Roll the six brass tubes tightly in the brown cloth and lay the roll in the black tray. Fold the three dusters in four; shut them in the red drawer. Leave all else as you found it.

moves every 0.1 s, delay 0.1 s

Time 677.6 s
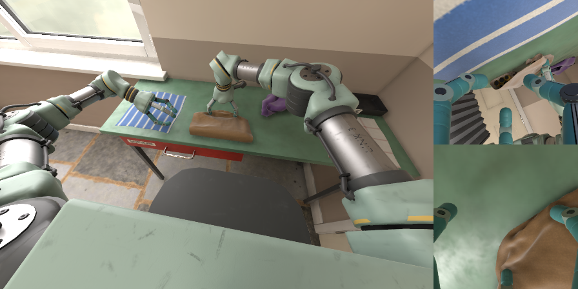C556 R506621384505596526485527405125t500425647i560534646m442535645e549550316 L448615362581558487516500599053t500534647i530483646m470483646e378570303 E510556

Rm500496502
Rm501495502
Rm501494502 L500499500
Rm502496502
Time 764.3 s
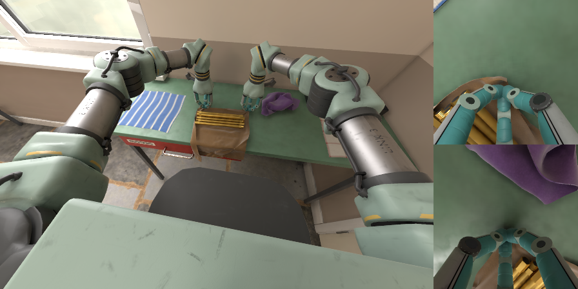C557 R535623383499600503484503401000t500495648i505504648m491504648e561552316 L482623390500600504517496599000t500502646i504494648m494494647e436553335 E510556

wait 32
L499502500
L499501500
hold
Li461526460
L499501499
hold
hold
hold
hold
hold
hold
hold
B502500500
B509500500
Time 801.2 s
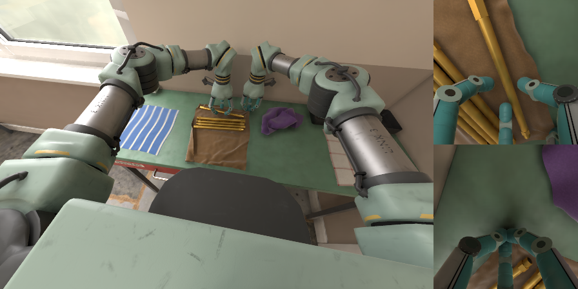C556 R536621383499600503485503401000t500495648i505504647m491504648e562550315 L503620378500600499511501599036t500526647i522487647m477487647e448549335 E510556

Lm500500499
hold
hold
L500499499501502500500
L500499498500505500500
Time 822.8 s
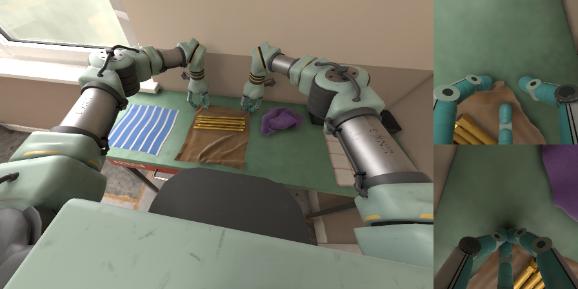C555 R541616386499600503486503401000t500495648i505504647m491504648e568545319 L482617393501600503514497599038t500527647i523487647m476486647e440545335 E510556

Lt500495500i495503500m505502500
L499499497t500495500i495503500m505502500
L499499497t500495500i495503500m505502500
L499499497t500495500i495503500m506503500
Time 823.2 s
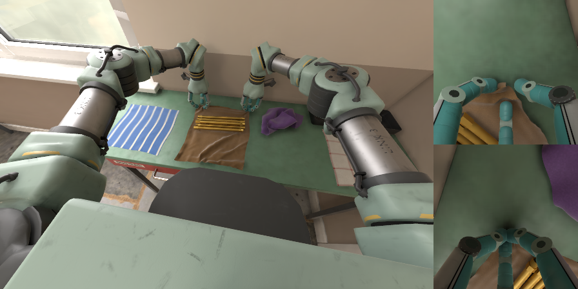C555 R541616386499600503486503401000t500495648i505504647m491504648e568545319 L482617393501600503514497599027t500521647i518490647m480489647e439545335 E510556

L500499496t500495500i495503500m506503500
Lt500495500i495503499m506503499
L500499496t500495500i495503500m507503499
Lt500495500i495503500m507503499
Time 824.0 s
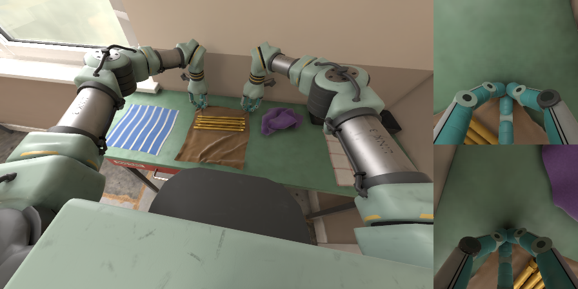C555 R541616386499600503486503401000t500495648i505504647m491504648e568545319 L482617392501600503514497599004t500509647i507496647m488494648e437544335 E510556

Lt500493499i493504499m503501499
Lt500491496i490506494m511505494
L499501497t500479488i475515482m526513483
Lt500469478i464521466m537520468
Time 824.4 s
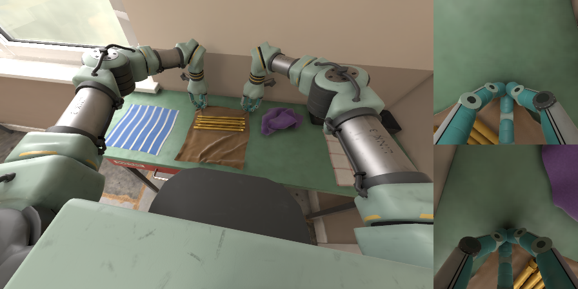C555 R541616386499600503486503401000t500495648i505504647m491504648e568545319 L482616391501600503514496599003t500509649i506496649m489496648e437544335 E510556

Lt500466475i461523460m540521463
Lt500467475
Lm538516466
Lt500475480i479524472
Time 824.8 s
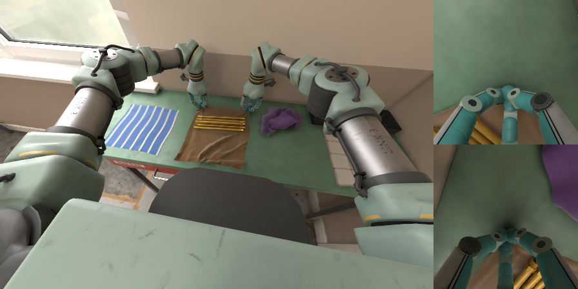C555 R541616386499600503486503401000t500495648i505504647m491504648e568545319 L481617391501600503514497599000t500500645i490494641m491505645e436544335 E510556

Rm535482466 Lt500487490i493522485m525500481
Ri468477465 Lt500489491
Lt500489491i493523485m526500480
Lt500490492i493524485m530501476
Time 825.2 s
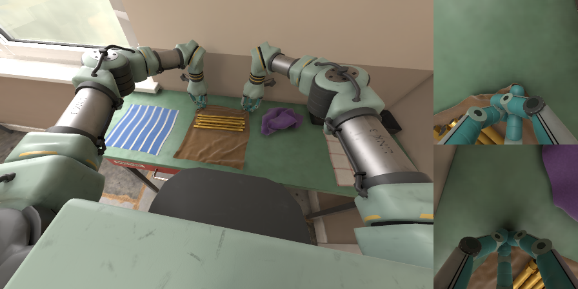C556 R538623381500600503484503401000t500496647i502506647m493502646e563552313 L478624387501600503517497599020t500486636i477494633m499516639e432551333 E510556

hold
hold
Lm531501475
hold
hold
Lt500491492
Lm530501476
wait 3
Li496522486m529500477
hold
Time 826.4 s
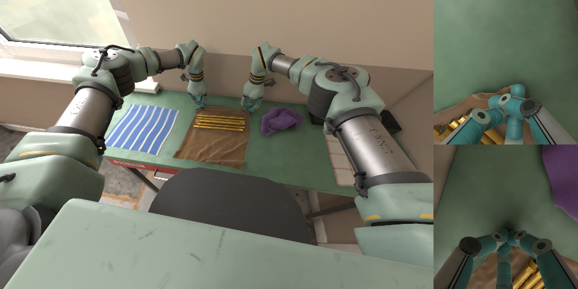C556 R538623381500600503484503401000t500496647i502506647m493501647e563552313 L478624387501600503517497599024t500484636i474496631m502518638e432551333 E510556

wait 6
Li497521487
hold
Lm528499478
hold
hold
hold
hold
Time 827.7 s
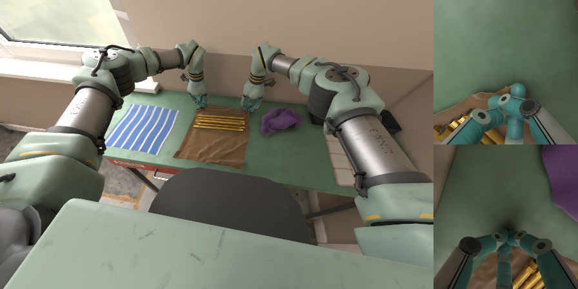C556 R538623381500600503484503401000t500496647i502506647m493501647e563552313 L478624387501600503517497599026t500483635i473496631m502518637e432551333 E510556

hold
Lt500493494
hold
hold
hold
hold
Lt500493493
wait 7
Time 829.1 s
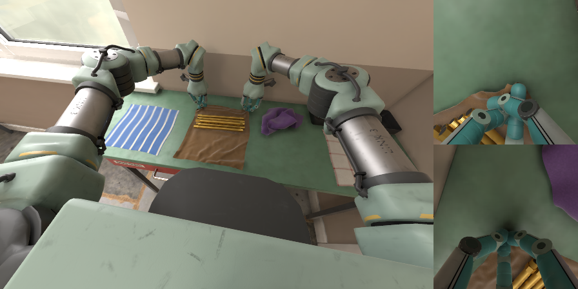C556 R538623381500600503484503401000t500496647i502506647m493501647e563552313 L478624387501600503517497599027t500482635i473497630m502519637e432551333 E510556

L501497499t500494495i497519488m526500479
Lt500500499i503515495m520497486
L501496499t500519507i519503507m501486500
L500496498t500539512i542492515m480476508
L500496498t500541512i545490516m476474509
L500496498t500534511i539491515m480472510
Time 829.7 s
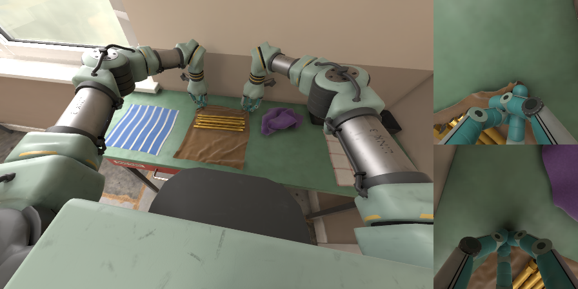C556 R538623381500600503484503401000t500496647i502506647m493501647e563552313 L479623387501600503517497599020t500489636i478495631m496520637e432551333 E510556

L501496499t500516502i524494506m491484503
L502495500t500533504i491510496m516502495
L504493500t500530503i473519484m532513483
L505491501t500498496i453529471m550525470
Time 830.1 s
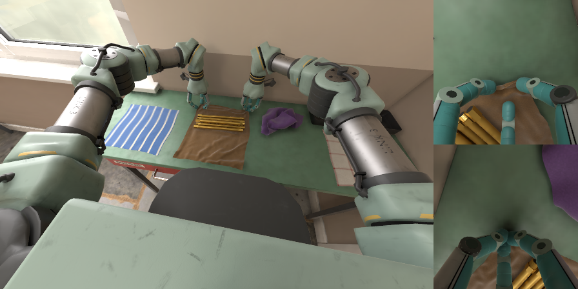C556 R538623381500600503484503401000t500496647i502506647m493501647e563552313 L479623387501600503517497599031t500529648i517489645m480492646e432551333 E510556

L505490501t500481496i513493505m488492505
L505490501i519486506m481486506
L505491501i519484503
L504492500i512490502m489490502
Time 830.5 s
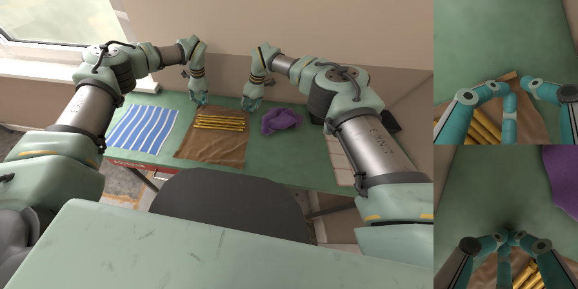C556 R538623381500600503484503401000t500496647i502506647m493501647e563552313 L480620388501600503517497599017t500528646i511497645m489498645e434549333 E510556

hold
hold
L500498499
hold
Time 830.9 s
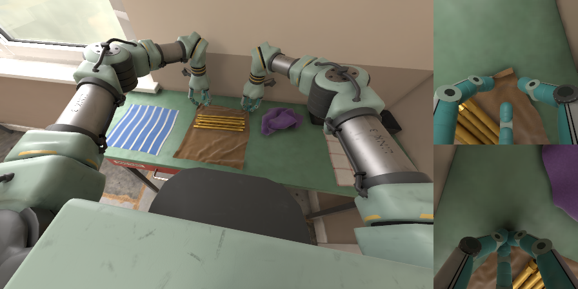C556 R538623381500600503484503401000t500496647i502506647m493501647e563552313 L481619389501600503517497599035t500526647i522487647m478488647e435548333 E510556

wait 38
L502500499
L503501501
L505504502
L506506503
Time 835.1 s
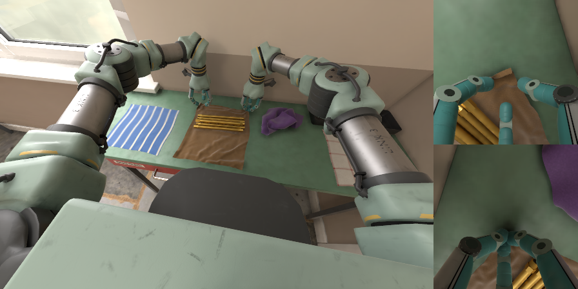C556 R538623381500600503484503401000t500496647i502506647m493501647e563552313 L481619389501600503517497599035t500526647i522487647m478488647e436549333 E510556

L506508503
L504509502
L502508500
L501506499
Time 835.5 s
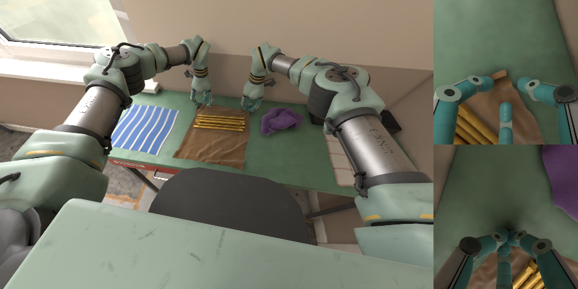C556 R538623381500600503484503401000t500496647i502506647m493501647e563552313 L483622390501600503517497599035t500526647i522487647m478488647e439551333 E510556

hold
L500501499
hold
hold
hold
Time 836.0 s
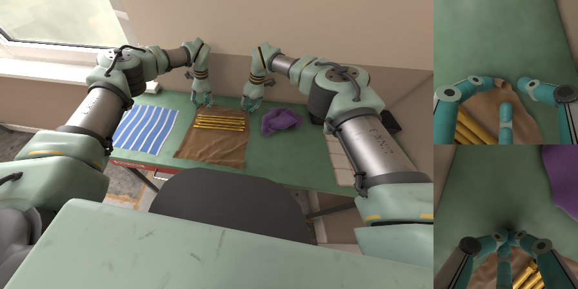C556 R538623381500600503484503401000t500496647i502506647m493501647e563552313 L483624391501600503517497599035t500526647i522487647m478488647e440552333 E510556

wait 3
L501499498
Lt500498500i498502500m502501500
L500499497t500495500i495503500m504502500
hold
Lt500495500i495502500m505502500
L500499497t500495500i495502500m504502500
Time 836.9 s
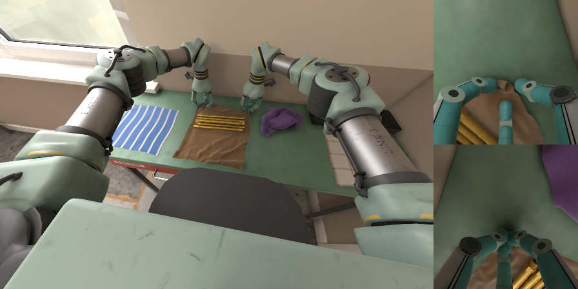C556 R538623381500600503484503401000t500496647i502506647m493501647e563552313 L483624390501600503517497599026t500521646i518490647m481490647e439552333 E510556

L500499496t500495500i496502500m504502500
Lt500495500i496503500m504503500
L500499496t500495500i496502500m504503500
Lt500495500i496502500m505503500
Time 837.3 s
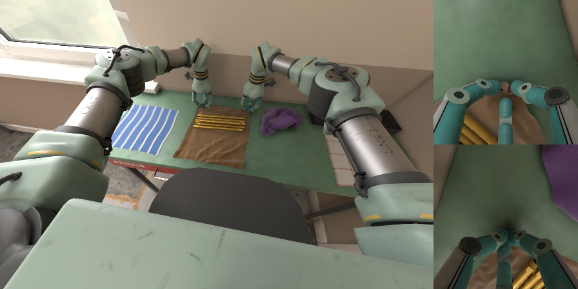C556 R538623381500600503484503401000t500496647i502506647m493501647e563552313 L483624390501600503517497599015t500516647i513493646m486492647e439552333 E510556

L499498497t500495500i496502500m505502500
L499498497t500495500i496502500m505502500
L499498496t500495500i496502500m505503500
L500499496t500495500i496502500m505503500
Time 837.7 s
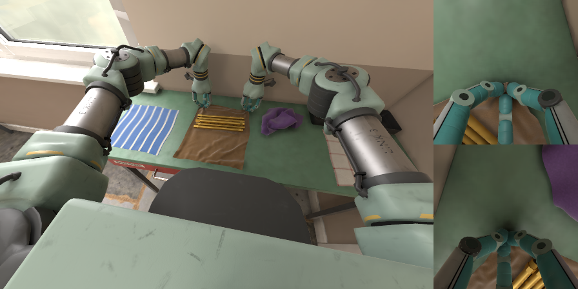C556 R538623381500600503484503401000t500496647i502506647m493501647e563552313 L483624389501600503517497599004t500510647i509495647m491495647e438552333 E510556

L500499496t500495500i496503500m505503500
Lt500494500i495503500m506504499
Lt500498499i494504499m507505498
L500500497t500493497i494504497m507505496
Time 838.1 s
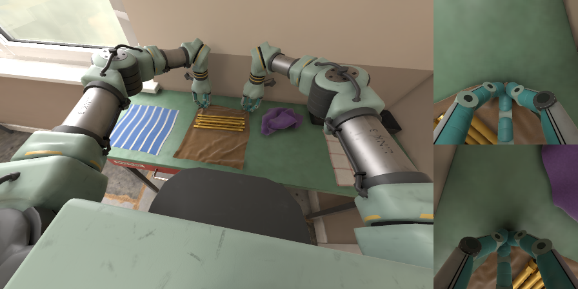C555 R541616386499600503486503401000t500496647i502506647m493501647e568545319 L486616392501600504514496599001t500508649i508495649m492495649e442544336 E510556

Lt500480489i479513485m523513484
Lt500469480i467519471m534520470
Lt500465475i462522462m539523461
Lt500466475
Li465524464
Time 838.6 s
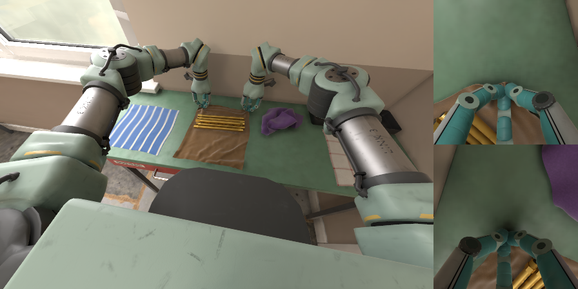C555 R541616386499600503486503401000t500496647i502506647m493501647e568545319 L485616392501600504514496599000t500507648i504494647m495495649e441544336 E510556

hold
Lt500471478i470526466
Li478525471
Lt500487489i492521484m527501478
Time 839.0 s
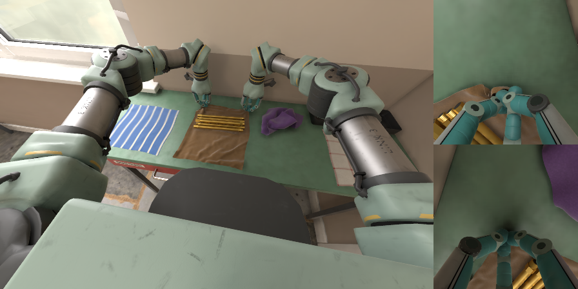C556 R538623381499600503484503401000t500496647i502506647m493501647e563552313 L483624388501600503517497599015t500490638i481494634m503516638e437552333 E510556

Li495521486m526501479
Lt500489491i494522486m527501478
Lt500491493i494523487m531502475
Lt500491493i494523487m531502474
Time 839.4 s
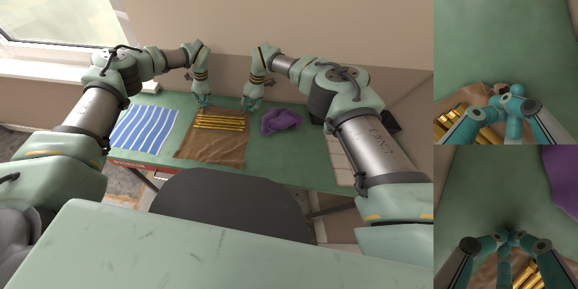C556 R538623381500600503484503401000t500496647i502506647m493501647e563552313 L483624388501600503517497599021t500484636i477493632m501516640e437552333 E510556

Li494523486m532502473
Lt500491492
hold
Lm531502474
hold
hold
hold
hold
hold
hold
hold
Lm529501476
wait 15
R500496497 L500496499
R500494496500501499500 L500493499
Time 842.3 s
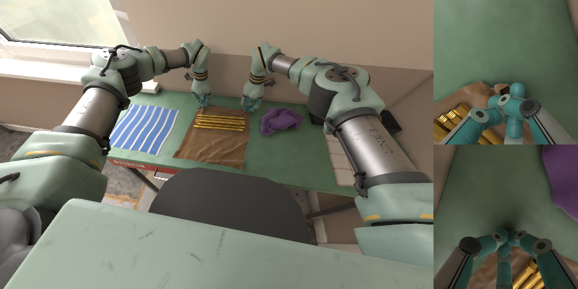C556 R538623381500600503484503401000t500496647i502506647m493501647e563552313 L483624388501600503517497599024t500484636i475495631m503518638e437552333 E510556

R500490495 L499488498
R501487493 L498485496
R501485492 L498483494
R501484491 L498483492
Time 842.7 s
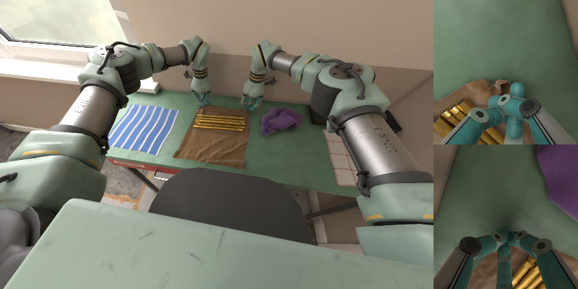C556 R538620380500600503483503402000t500496647i502506647m493501647e564550313 L482621388501600503517497599024t500484636i475495631m503518638e436550333 E510556

R500485490 L498484490t500520510i529503515m493480508
R499486489t500513491i486487488m519492488 L497484489t500521511i529502515
R498487488t500510493i489489491m515495491 L497485488t500520511m494480508
R499488487t500507494i492491493m512497493 L498486487
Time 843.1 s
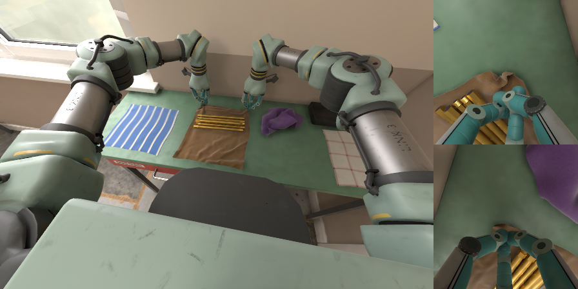C556 R537616377501600503483503402000t500495647i503506647m492501647e568546312 L482616386501600503517496599009t500495642i485493638m494514643e433547333 E510556

R499489487i491492493 L498487486
R499490486t500503497i497496497m506501497 L498488485i516503506
R499491485t500503498m505501498 L498489484
R498492484m505501498 L498491484
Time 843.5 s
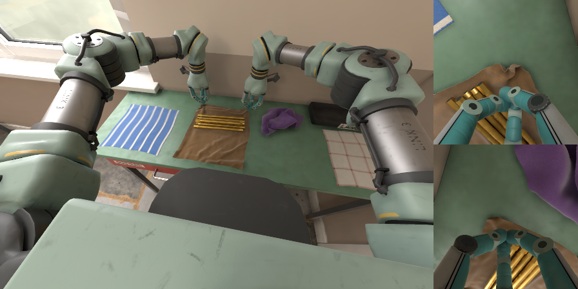C556 R537613374501600503483503402000t500493647i504505647m492502646e572543311 L481612382501600504517496599003t500499645i489494639m490510646e429544332 E510556

R498493484 L498492483
R498495484 L498494483m507489501
R498496486t500503498m506501498 L498495485t500504502i512504505m507490500
R498497488 L498497488m508490500
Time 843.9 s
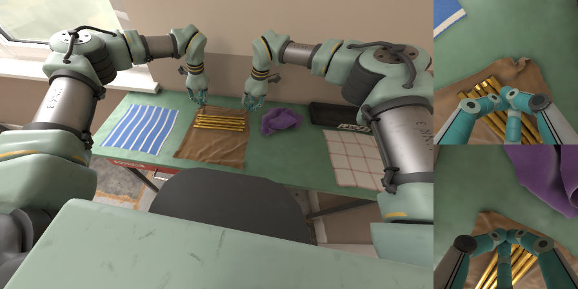C555 R539604374500600503485504401000t500493647i505505647m491502646e581534316 L483603380501600504514496599001t500500645i491493639m489509646e430535333 E510556

L499498492i512504505
hold
hold
hold
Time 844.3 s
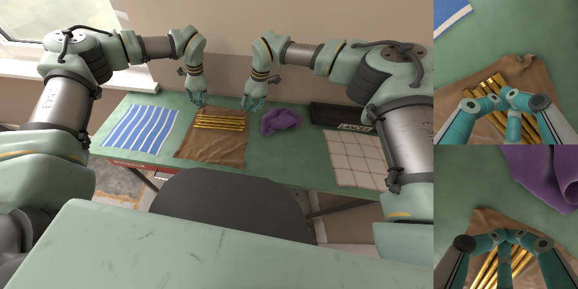C555 R539604372500600503485503401000t500493646i505505647m492503646e583533315 L483603378501600503514497599001t500500645i491493639m489509646e427534333 E510556

hold
hold
hold
hold
hold
hold
hold
hold
hold
Lm509490500
hold
hold
Lt500505502i512503505m508490500
hold
hold
Lt500504502i511504505m509490500
hold
hold
Rm505501498 Li511503505
hold
hold
hold
Rm505500498
hold
hold
hold
hold
hold
hold
hold
Lt500505502
hold
hold
Lt500504502m509490499
Rm506500498
hold
Lm510490499
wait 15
Li511502504
hold
Li510502504
Li510503505m510491499
hold
hold
Rm506499498
hold
hold
Lt500505502
hold
hold
Lm511491499
Li509502504
Lt500504502
hold
hold
hold
hold
hold
R500501500t500502498i497498498m505500498 L501500501t500505502i507498505m507495499
R499503501t500498499i501500499m501503499 L502503503t500510502i511495505m504493499
R498507504t500491500i507503500m495506500 L503508506499500500500t500516503i517492506m498489500
R496510506499500500500t500489500i509505500m493507500 L504511509t500518503i519491506m495487501
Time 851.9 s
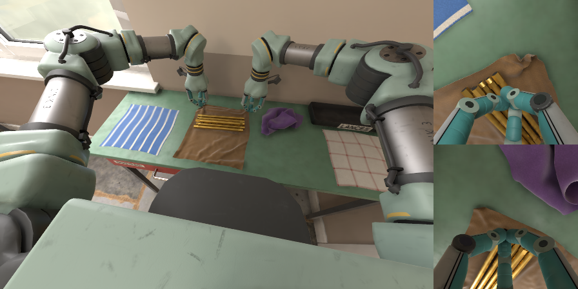C555 R539604372500600503485503401000t500492646i505505647m492503647e582533316 L483603379501600503514497599002t500501645i492492639m489510646e428535333 E510556

R496512507t500492501 L505513511499500501500
R495513507498500500500i504502500m496502500 L505514512499500501500t500506501i510502502m500490501
R495513507m499500500 L505514512i505505501
R496512507t500501500 L505514511499500500500t500499500m501495500
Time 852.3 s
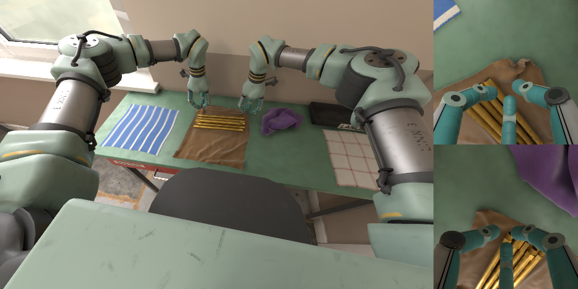C555 R538608375500600502485502401018t500482646i513509647m486509646e578536317 L484608382500600502514498599018t500519648i510485645m486497647e432537334 E510556

R496511506499500500500i500499500 L504511509499500500500i501503501
R497508505m501499500 L503509507t500498499
Rt500501500 L502505504
Rt500501500 L501502502500500500500i500501500
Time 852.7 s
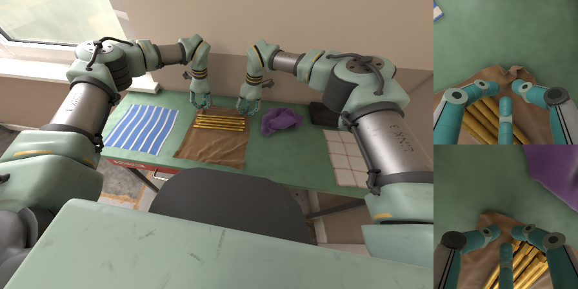C556 R533619372500600500483500401017t500483647i513509646m486509646e569547312 L482619382500600500517500599017t500518648i514490646m487492647e433548333 E510556

Rt500501500i500499500
Rt500501500
Lt500499500i499501501
hold
Lt500514499i500501500
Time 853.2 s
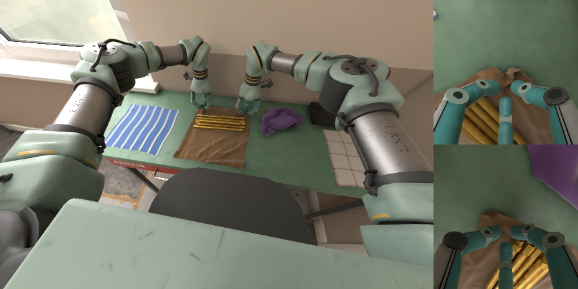C556 R533620373500600500483500401015t500484646i514508646m486508646e568547312 L483620383500600500517500599016t500516647i514491647m487492647e434548333 E510556

hold
Lt500515500
Lt500510500
hold
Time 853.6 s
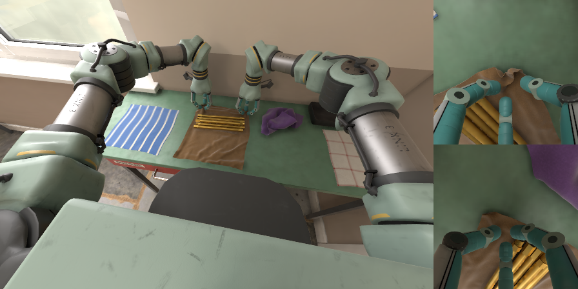C556 R533620373500600500483500401015t500484646i514508646m486508646e568547312 L483620383500600500517500599025t500531646i514492647m487492647e434548333 E510556

hold
hold
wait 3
Rt500485500
hold
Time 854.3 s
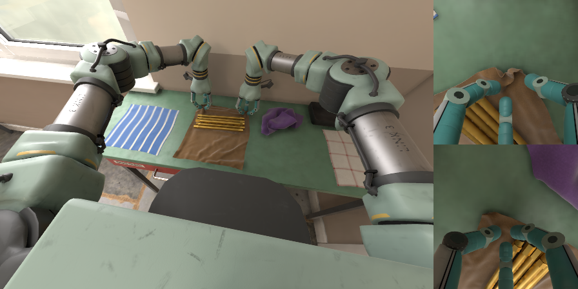C556 R533620373500600500483500401015t500484647i514508646m486508646e568547312 L483620383500600500517500599028t500536646i514492646m487492647e434548333 E510556

Rt500484500
Rt500490500
hold
hold
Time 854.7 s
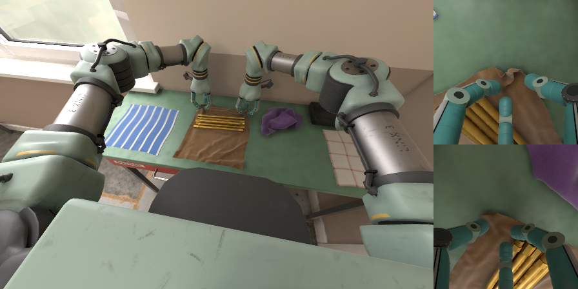C556 R533620373500600500483500401028t500466647i514508646m486508646e568547312 L483620383500600500517500599028t500536646i514492647m487492647e434548333 E510556

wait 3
R501501498 L501500498
R501503498 L501503497
R501507498 L501506496
R500509498 L500509495
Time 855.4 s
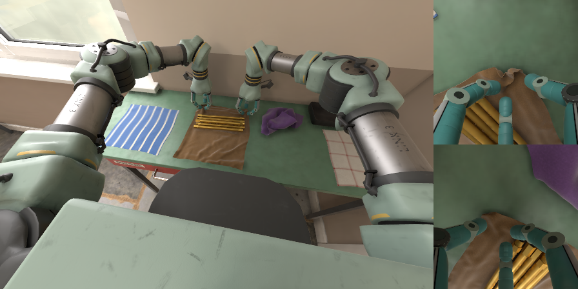C556 R533620373500600500483500401029t500464647i514508646m486508646e568548312 L483620383500600500517500599028t500536646i514492647m487492647e434549333 E510556

R500509498 L500509495
R500507498 L500507496
L500504497
hold
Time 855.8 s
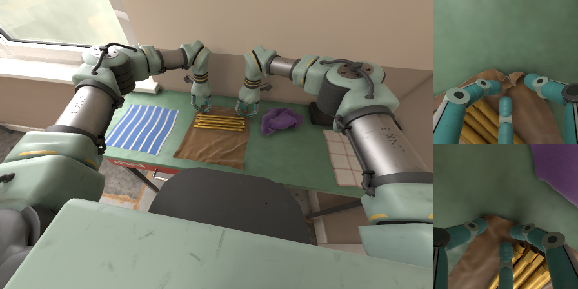C556 R533623373500600500483500401029t500464647i514508646m486508646e568550312 L483623382500600500517500599028t500536646i514492646m487492647e433550333 E510556

R501500498
L500499498
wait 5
R500500498
hold
hold
Lt500490500
Lt500487500
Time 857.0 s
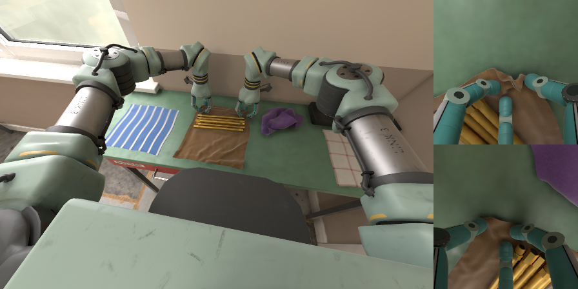C555 R536617377500600500485500401028t500464647i513507646m486508646e572543318 L486617385500600500514500599028t500536646i514492646m487493647e437544335 E510556

hold
hold
hold
hold
hold
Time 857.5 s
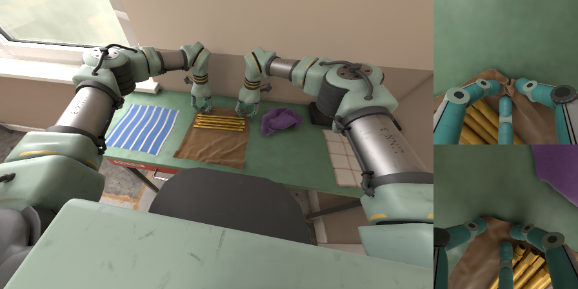C555 R536617377500600500485500401028t500464647i513507646m486508646e572543318 L486617385500600500514500599020t500523646i514492646m487493647e437544335 E510556

hold
hold
Lt500489500
hold
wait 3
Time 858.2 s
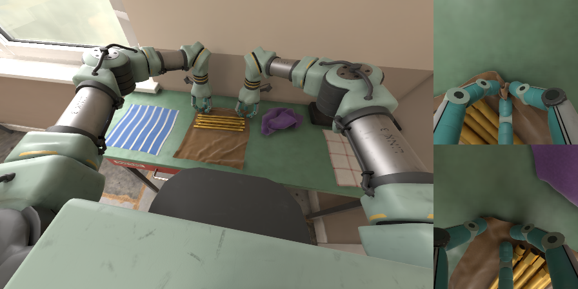C555 R536617377500600500485500401028t500464647i513507646m486508646e572543318 L486617385500600500514500599013t500513646i514492646m487492647e437544335 E510556

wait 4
Rt500513500
hold
hold
hold
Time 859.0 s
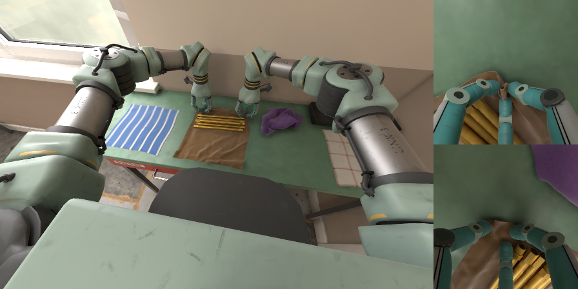C555 R536617378500600501485501401022t500473647i513507646m486508646e572543318 L486617385500600500514500599013t500512646i514492646m487492647e437544335 E510556

hold
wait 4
Rt500511500
hold
hold
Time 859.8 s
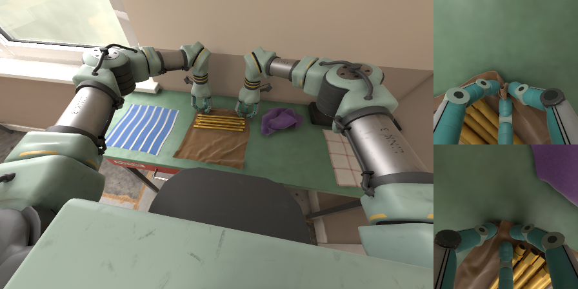C555 R536617378500600500485501401018t500479647i513507646m486508646e572543318 L486617385500600500514500599013t500512646i514492646m487492647e437544335 E510556

hold
hold
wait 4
Lt500489496i495503500m504503500
hold
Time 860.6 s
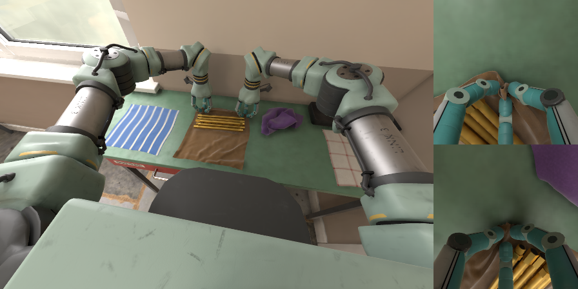C555 R536617377500600500485500401012t500488646i513507646m486508646e572543318 L486617385500600500514500599012t500512646i514492647m487492647e437544335 E510556

hold
hold
hold
hold
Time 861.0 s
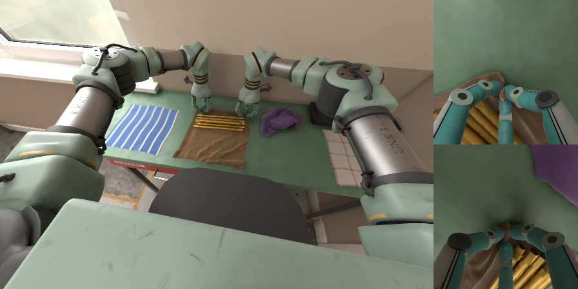C555 R536617378500600500485500401012t500488646i513507646m486508646e572543318 L486617385500600500514500599004t500505644i511493647m490494647e437544335 E510556

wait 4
Rt500487499
hold
Rt500485500
Rt500485501
hold
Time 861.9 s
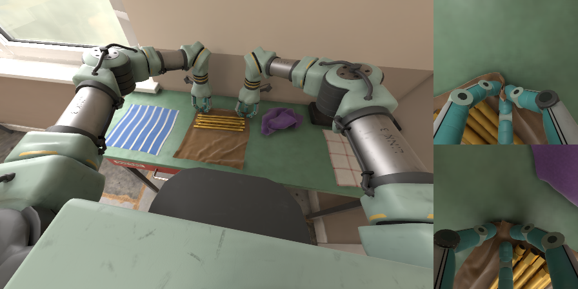C555 R536617377500600500485500401020t500476646i513507646m486508646e572543318 L486617385500600500514500599004t500505644i511493648m490494647e437544335 E510556

hold
hold
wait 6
R501496499
R500493499
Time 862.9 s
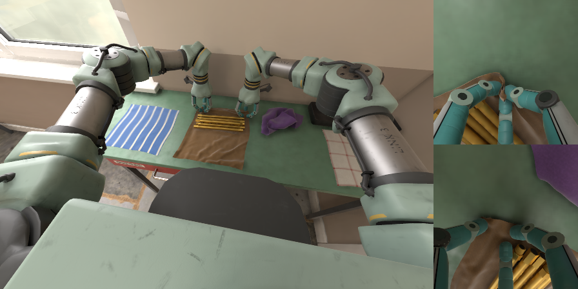C555 R536617377500600500485500401028t500465647i513507646m486508646e572543318 L486617385500600500514500599004t500505644i511493648m490494647e437544335 E510556

R498489500
R495488501
R495490501
hold
